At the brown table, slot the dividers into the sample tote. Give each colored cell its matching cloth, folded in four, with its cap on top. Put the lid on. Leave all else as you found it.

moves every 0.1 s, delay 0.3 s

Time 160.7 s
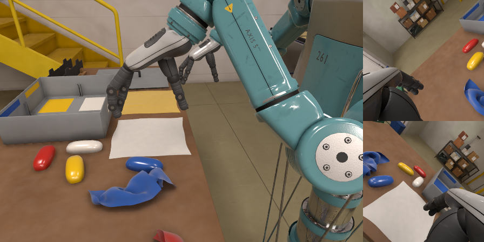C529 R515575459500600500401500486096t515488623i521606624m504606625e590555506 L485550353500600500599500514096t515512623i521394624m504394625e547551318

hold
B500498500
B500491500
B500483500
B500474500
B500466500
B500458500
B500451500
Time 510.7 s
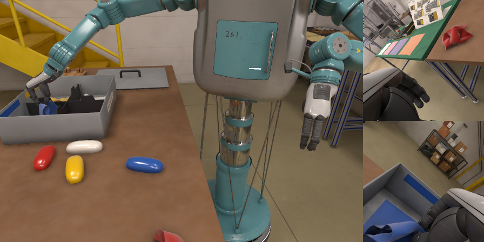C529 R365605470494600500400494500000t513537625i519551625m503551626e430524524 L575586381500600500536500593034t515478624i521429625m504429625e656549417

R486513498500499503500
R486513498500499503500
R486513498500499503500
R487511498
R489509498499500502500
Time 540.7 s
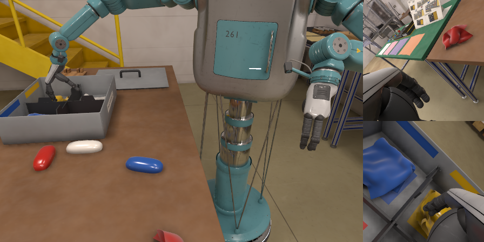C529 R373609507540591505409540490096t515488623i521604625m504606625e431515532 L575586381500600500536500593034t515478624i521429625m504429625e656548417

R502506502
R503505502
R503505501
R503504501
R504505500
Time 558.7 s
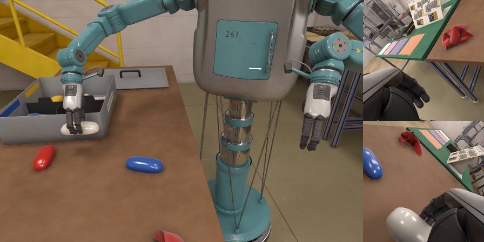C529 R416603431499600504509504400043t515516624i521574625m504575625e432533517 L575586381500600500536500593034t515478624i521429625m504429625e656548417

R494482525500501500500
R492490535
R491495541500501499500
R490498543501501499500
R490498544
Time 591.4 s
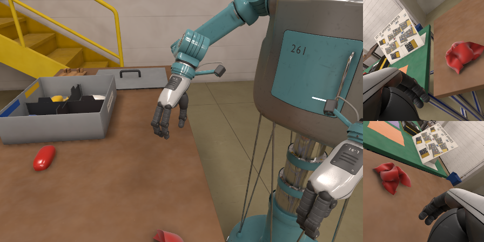C529 R494586394500600500436500423052t516514624i521580626m504581626e504555485 L553586319500600500582500558034t515478624i521429625m504429625e641549308

B526558439
B524555443
B523551447
B521546451
B519542456
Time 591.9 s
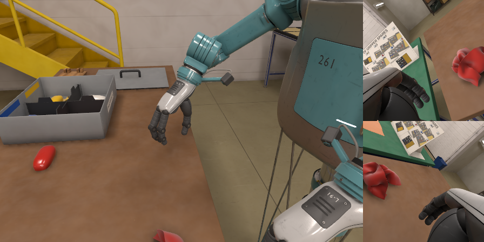C529 R494586386500600500419500441052t516514624i521580626m504581626e527555472 L533586299500600500593500536034t515478624i521429625m504429625e616549267

B516537461
B513532467
B511526473
B508520480
B505513486
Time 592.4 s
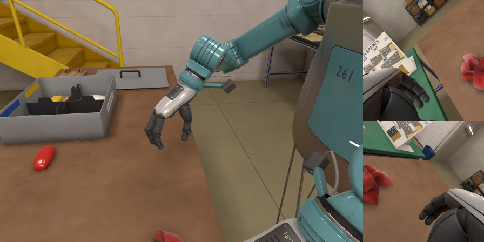C529 R493586380500600500410500456052t516514624i521580626m504581626e540555459 L517586289500600500598500519034t515478624i521429625m504429625e592549241

B503507493
hold
hold
hold
hold
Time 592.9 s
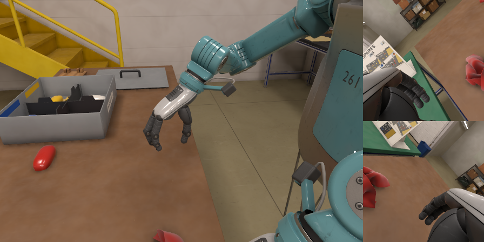C529 R493586379500600500408500461052t516514624i521580626m504581626e545555453 L511586286500600500599500514034t515478624i521429625m504429625e581549232

hold
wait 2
R500501498t500497500i500503500m500503500
R500503494
R499504491500499500500m500502500
R499505488
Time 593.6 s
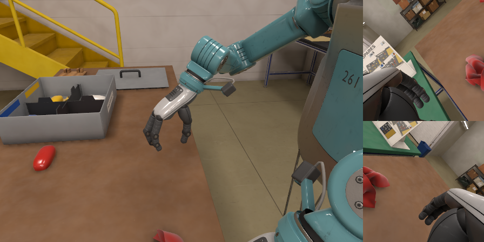C529 R493586379500600500408500461052t516514624i521580626m504581626e545555453 L511586286500600500599500514034t515478624i521429625m504429625e581549232

R499507485500499500500
R498509482500499500500t500499500
R498510479500498500500
R498511476500498500500
R497513473500498500500
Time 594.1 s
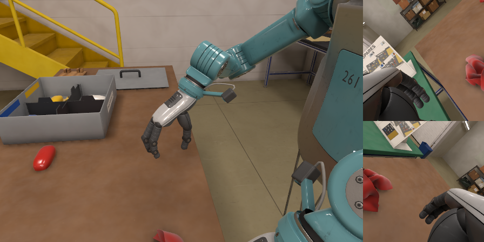C529 R492588374500600500408500460057t515511624i521583626m504583626e544557449 L511586286500600500599500514034t515478624i521429625m504429625e581549232

R497514471500497500500
R497514470
R498515469499498501500
R498517470499498500500
R498519474500498500500
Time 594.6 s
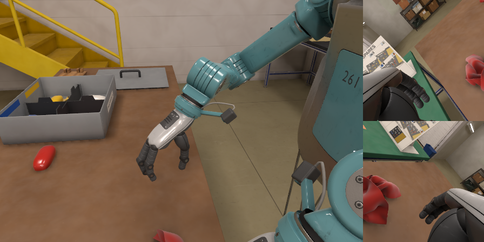C529 R491595361500600500410501456058t515510624i521583626m504583626e540561437 L511586286500600500599500514034t515478624i521429625m504429625e581549232

R497523479
R498528484
R498529490
R499527493e504504494
R499524496
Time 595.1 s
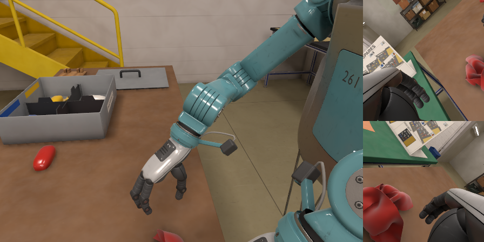C529 R489604346500600500412500453058t515510624i521583626m504583626e539565425 L511586286500600500599500514034t515478624i521429625m504429625e581549232

R499521499
R500518500
R501514500
R500511500
R500508500
